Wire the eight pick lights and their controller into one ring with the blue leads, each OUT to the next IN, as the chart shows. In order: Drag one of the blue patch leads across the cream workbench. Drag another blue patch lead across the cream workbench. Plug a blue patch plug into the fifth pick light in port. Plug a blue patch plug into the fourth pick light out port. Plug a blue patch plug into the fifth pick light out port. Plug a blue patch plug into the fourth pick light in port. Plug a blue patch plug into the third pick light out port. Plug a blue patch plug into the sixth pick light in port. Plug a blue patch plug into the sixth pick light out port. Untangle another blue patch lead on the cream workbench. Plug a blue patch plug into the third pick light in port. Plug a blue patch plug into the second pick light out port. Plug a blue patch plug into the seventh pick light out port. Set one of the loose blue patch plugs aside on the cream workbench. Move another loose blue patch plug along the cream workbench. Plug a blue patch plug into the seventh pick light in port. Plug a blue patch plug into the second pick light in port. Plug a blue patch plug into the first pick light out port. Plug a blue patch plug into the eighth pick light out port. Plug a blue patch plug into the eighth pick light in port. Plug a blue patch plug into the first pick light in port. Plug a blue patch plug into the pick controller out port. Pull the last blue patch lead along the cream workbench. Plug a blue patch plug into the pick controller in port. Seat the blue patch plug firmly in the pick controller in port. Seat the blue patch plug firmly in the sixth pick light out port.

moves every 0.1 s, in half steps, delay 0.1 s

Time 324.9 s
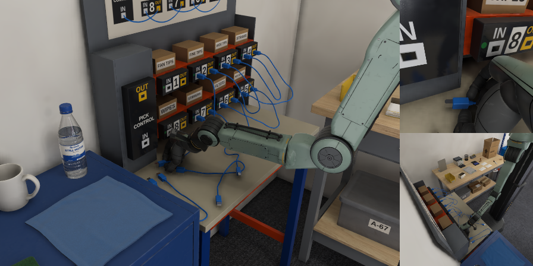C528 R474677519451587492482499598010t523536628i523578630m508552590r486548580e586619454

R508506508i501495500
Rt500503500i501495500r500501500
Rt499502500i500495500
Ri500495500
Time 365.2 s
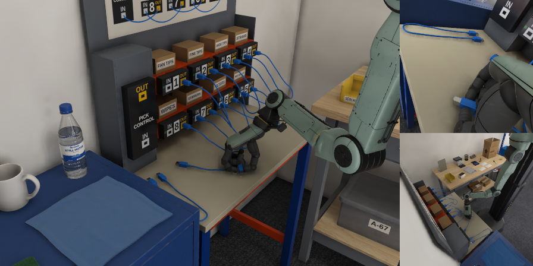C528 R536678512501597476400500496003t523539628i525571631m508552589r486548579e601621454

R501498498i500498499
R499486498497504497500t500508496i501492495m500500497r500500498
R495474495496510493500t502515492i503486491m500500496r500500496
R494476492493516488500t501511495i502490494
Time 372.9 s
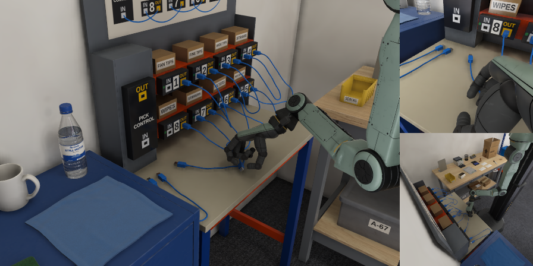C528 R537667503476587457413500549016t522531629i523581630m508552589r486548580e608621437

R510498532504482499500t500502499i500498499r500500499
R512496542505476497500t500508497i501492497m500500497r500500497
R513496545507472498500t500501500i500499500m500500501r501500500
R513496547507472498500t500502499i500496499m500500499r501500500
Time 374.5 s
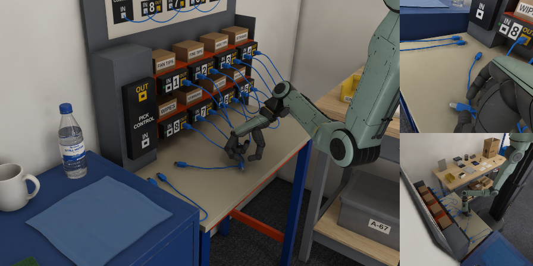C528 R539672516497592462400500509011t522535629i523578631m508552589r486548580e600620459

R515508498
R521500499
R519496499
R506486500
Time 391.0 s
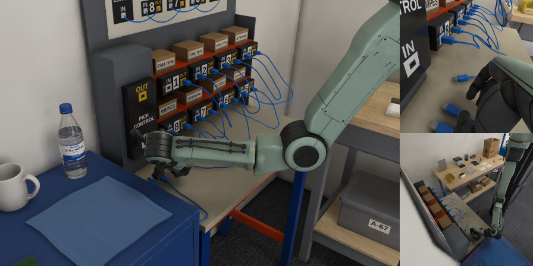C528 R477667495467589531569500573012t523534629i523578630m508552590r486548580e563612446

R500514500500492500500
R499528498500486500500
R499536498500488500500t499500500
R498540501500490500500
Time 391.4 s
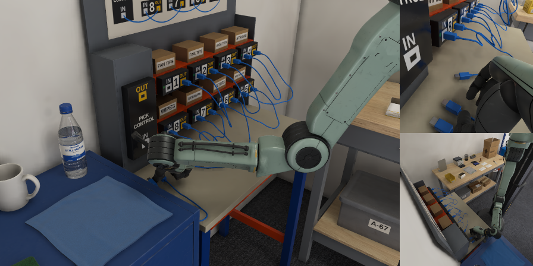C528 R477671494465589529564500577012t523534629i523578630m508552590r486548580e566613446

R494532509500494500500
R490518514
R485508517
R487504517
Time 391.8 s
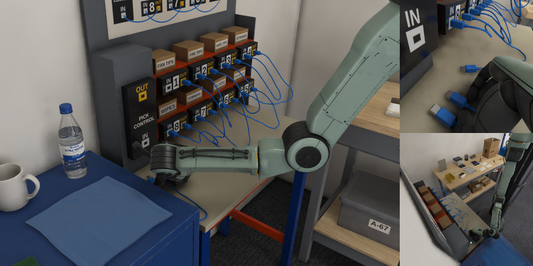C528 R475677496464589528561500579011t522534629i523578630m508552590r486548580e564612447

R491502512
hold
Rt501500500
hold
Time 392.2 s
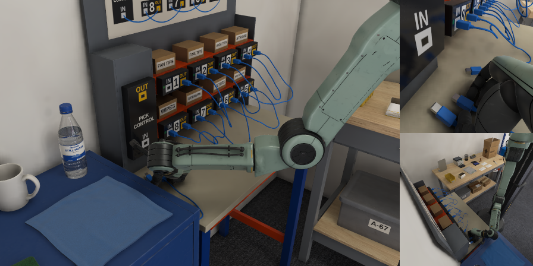C528 R474677498464589528561500579011t523535628i523578630m508552590r486548580e562611447

Rt500501500i500498500
Rt500504500i501495500
R499502502
Rt500504500i501495500
Ri500495500
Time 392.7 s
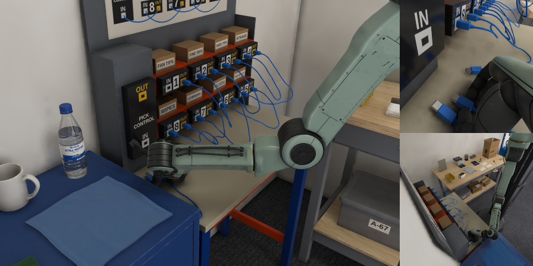C528 R474677498464589528561500579005t523538628i524573630m508552590r486548580e562611447

Ri500495500
Rt499501499i500497498m500500499
R500502500t500509496i502490495m500500497r500501497
Rt501517492i503483491m500499496r500500496
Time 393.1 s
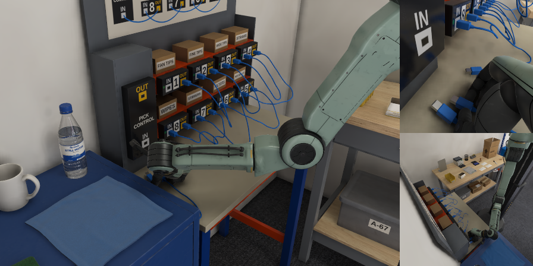C528 R474677498464589528561500579003t523539628i524570630m508552589r486548579e562611448

Rt502517492m500500496
Rt501514494i502486493m500500496r500500497
Rt502517493i501484491m500500496r500500497
Rt503518492i502482489m500500496r500500497
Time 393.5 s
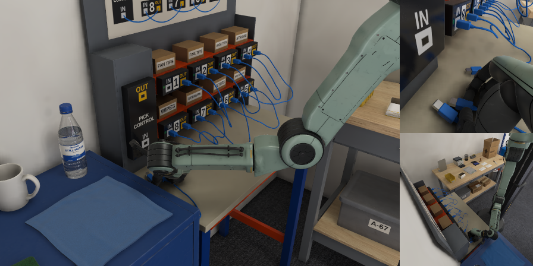C528 R473677498464589528561500579002t522540628i526569631m508552584r486549575e562611447

Rt503520491i503481488m500500496r500501497
R500498500m500500496r500501497
R500478500m500500496r500501497
R500454500t504520490i504480487m500501497r500501497
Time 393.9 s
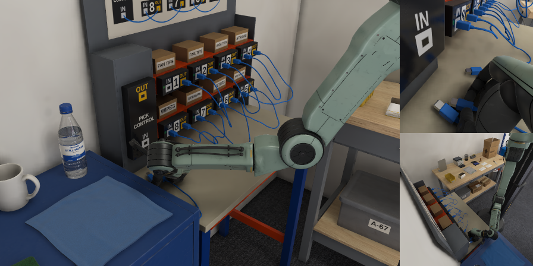C528 R474675498464589528561500579001t521540628i524570632m508552578r486550571e563612447

R500428500t504517492i504483490m500501498r500501497
R502412501m500501498
R503404505t504519491i504481488m500501499r500501498
R506402510500502500500t504520490i505480487r500501499
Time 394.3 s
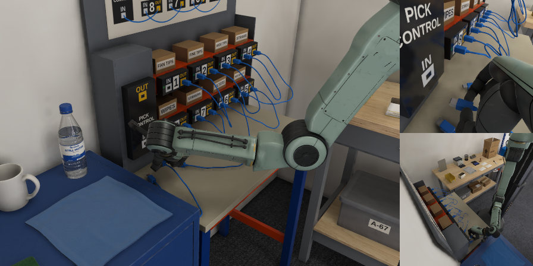C528 R474657499464589528561500579002t521540628i524569632m508553576r486551568e564612447

R517406523
R527412538500502500500
R533416546
R537418549500504500500
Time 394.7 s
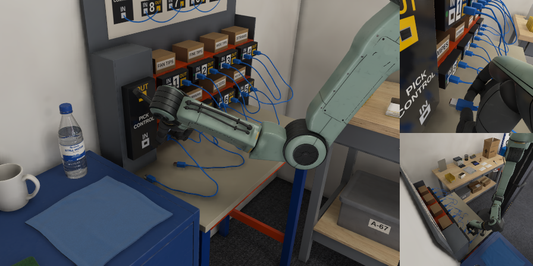C528 R480637506464589528562501579002t520540628i524570632m508554576r486551567e565613450

R539420548
R537422547502504499500
R532424550
R524430552
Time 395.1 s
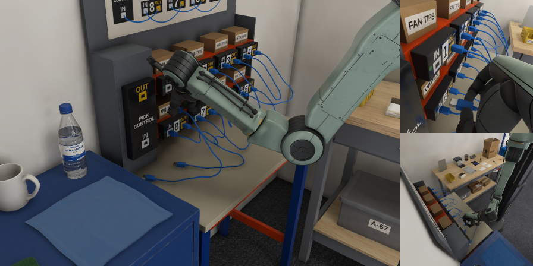C528 R488619516465589529564500577002t520540628i524570632m508554576r486551567e564612454

R500456546500502500500
R478486536
R480498520t504519491i504481488
R492500506t504516493i504484490m500501499
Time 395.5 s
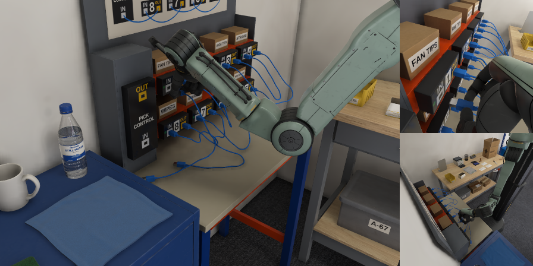C528 R486614524465589529564501577002t520540628i524570632m508554576r486551567e559609459

Rt503515493i503484491
Rt503511496i503488494r500501499
Rt502510496i502489494
R500500500
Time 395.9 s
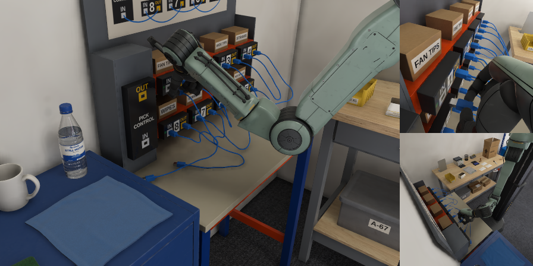C528 R486614524465589529564500577003t521540629i525569632m508555575r486552567e559609459

Rr500500501
hold
hold
hold
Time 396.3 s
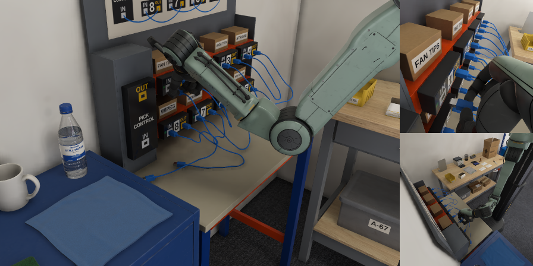C528 R486614524465589529564500577003t521540629i524569632m508555575r486552567e559609459

hold
hold
hold
hold
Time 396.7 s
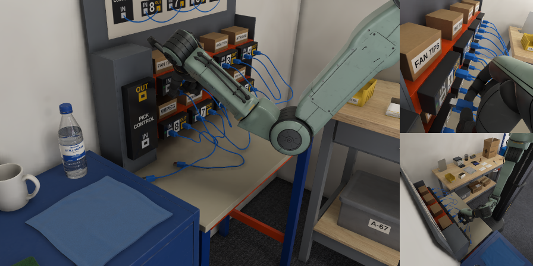C528 R486614524465589529564500577003t521540629i524569632m508555575r486552567e559609459

hold
hold
hold
hold
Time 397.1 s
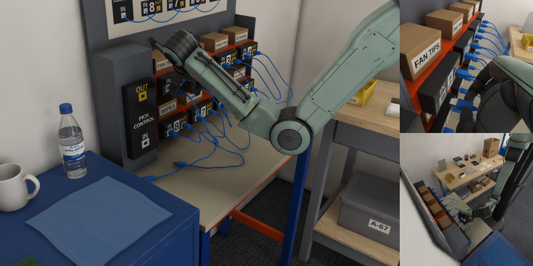C528 R486614524465589529564500577003t521540629i524569632m508555575r486552567e559609459

hold
hold
R495498505502504499500
R491496510505506495500
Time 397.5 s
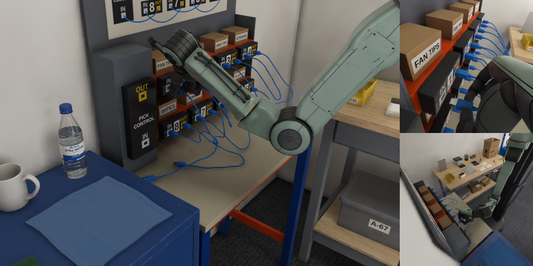C528 R486614525466589530565500576003t521540629i524569632m508555575r486552567e559608459

R489496511505504495500
R487498509
R489498510
R492498508
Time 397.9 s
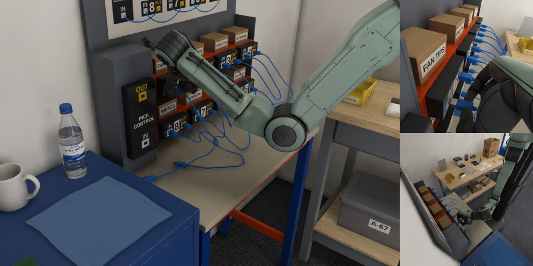C528 R483613527468589533567496575003t521540629i524569632m508555575r486552567e556607460

R495500505
Rt503511495i502488493m500499501
Rt504513494i503486492
Rt503515493i503485491
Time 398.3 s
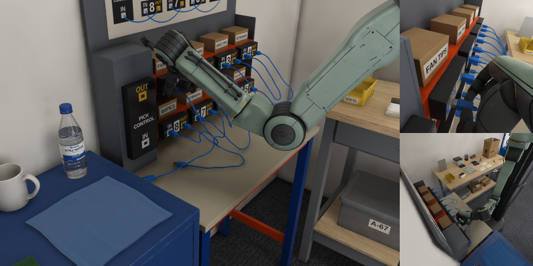C528 R483613528468589533567496575002t521540628i524569632m508554576r486552567e555606460

Rt504517492i504483490
R497498503500502500500t504520490i504480488
R493498504t504521489i504480487
R490500508499502502500
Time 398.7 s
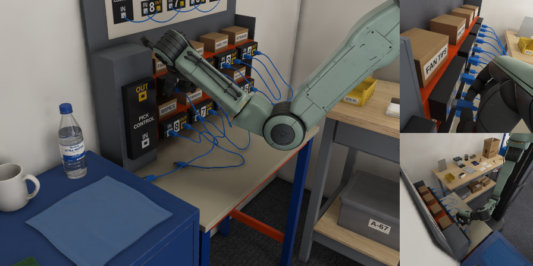C528 R483613528468589533567496574002t520541628i525570632m508554576r486552567e555606460

R485500509499504504500
R484500506499504504500
R483500508499502504500
R480500511499502504500t506519490i503479486
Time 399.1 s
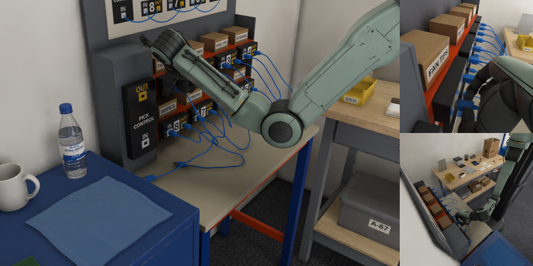C528 R482613529467588534570499572001t518542628i526570632m508554576r486552567e553605461

R478500513499502504500
R479500511499502504500
R483500508
R486500507499500502500
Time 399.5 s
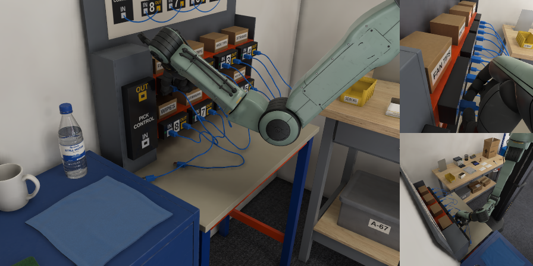C528 R480613530466588534571501570001t517541628i524570632m508554576r486552567e552604462

hold
hold
hold
hold
R491500504t504510496i502488494
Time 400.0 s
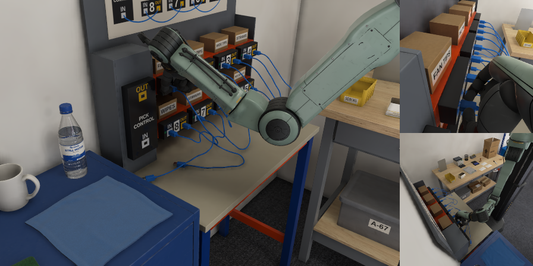C528 R480613530465588534571501570001t517541628i524570632m508554576r486552567e552604462

R496500499t500501500i500499500
Rt500499500i500501500
R498496499
R505476495501498502500t500499500i500501500
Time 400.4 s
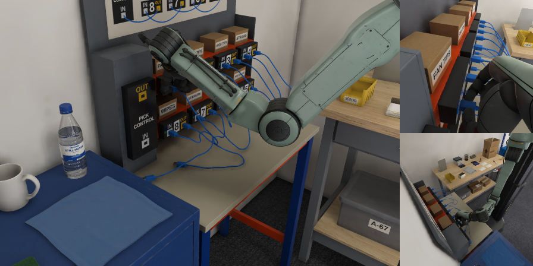C528 R480613530465587534571501570003t517540628i524572633m508554576r486552567e552604461

R510456484503500505500t500498499
R502458455506500508500t501495500i500505499m500500501r500499501
R488474427510498511500t503493501i499507498m500499506r500498505
R478504418510492509500t504495501m500498509r500497508
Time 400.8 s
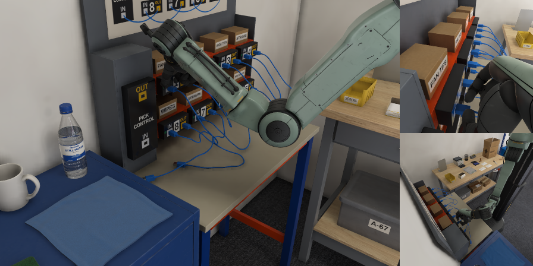C528 R480605523460584537570502571008t517537627i524575632m508554576r486552568e553605457

R476532425507484506500t504499501i500502499m500498509r500497508
R483556448502474499500m500500507r500499506
R492572469498466493500m500501505r500500504
R493576478496464493500r500500503
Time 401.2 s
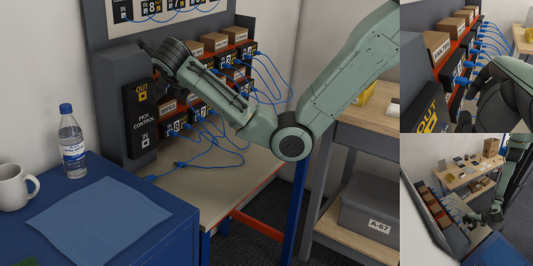C528 R475613508454582534559500581011t522535629i524578631m508552587r486549577e562611450

R493576478498464491500
R492576475498462491500
R490578475498462491500
R492578477498464493500
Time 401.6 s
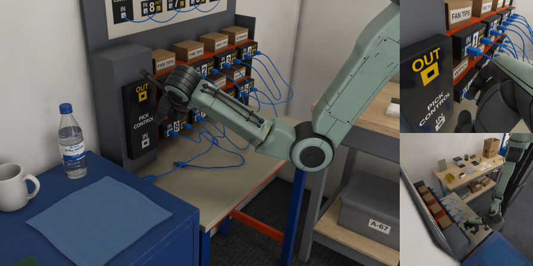C528 R473630502453586519534498594011t522535629i524578631m508553589r486548579e573616449

R493576478496464493500
R493576478496462491500
R492578477498464491500
R490582477498466493500
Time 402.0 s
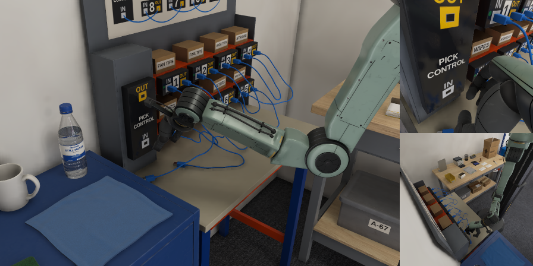C528 R471647496456590504507499600011t522535629i524578631m508553589r486548579e581618448

R491586479498468493500
R497576489499478496500
R499558496
R501534498500496500500
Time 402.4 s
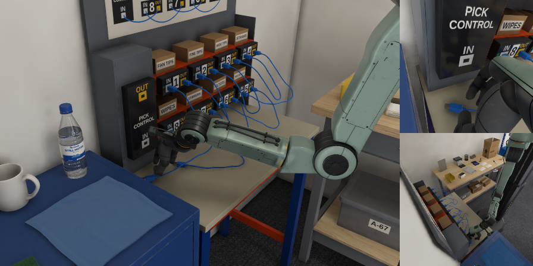C528 R470665492460591495488500599011t522535629i524578631m508553589r486548579e584619448

R502512501500498500500
hold
R500498500
R498502501
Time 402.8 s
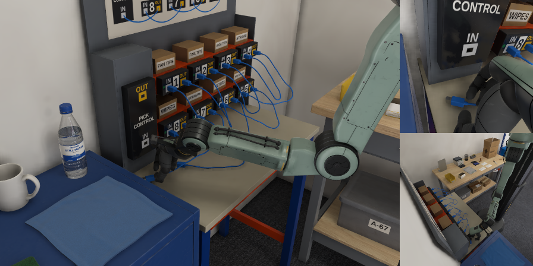C528 R470667492460591495487500599011t522535629i524578631m508553589r486548579e585619448

R488512513500496500500
R479524524500492500500
R477532523500492500500
R481536518499492502500
